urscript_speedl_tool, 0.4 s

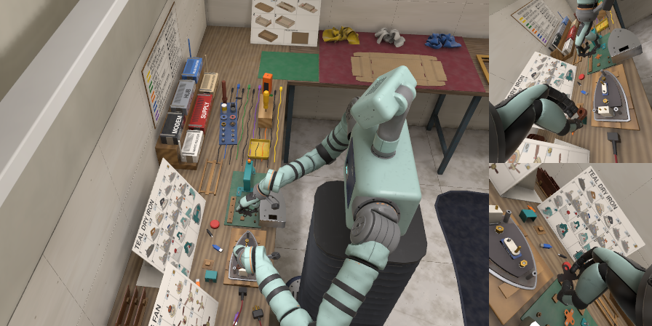R -6 1354 971, 1 100 4, -100 1 -8, 9, tips 15 25 90, 14 56 91, 5 36 57. L -25 1283 715, 0 100 0, 55 0 -83, 10, tips 12 -27 105, 19 -50 105, 6 -50 106. Base. Camera 1487, -1 74 67, 100 1 0

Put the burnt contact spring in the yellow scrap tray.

speedl(in_tool([-0.182, -0.036, -0.026, 0.00, 0.02, 0.17]), a=5) # right
rq_move(255) # right
set_thumb([0.000, 0.000, 0.000]) # right
set_index([0.000, -0.002, 0.000]) # right
set_middle([0.000, 0.003, -0.003]) # right
speedl(in_tool([0.000, 0.001, 0.000, 0.00, 0.00, 0.00]), a=5) # left
rq_move(255) # left
set_thumb([0.000, 0.000, 0.000]) # left
set_index([0.000, 0.000, 0.000]) # left
set_middle([0.000, 0.000, 0.000]) # left
set_base([0.000, 0.000, 0.000])
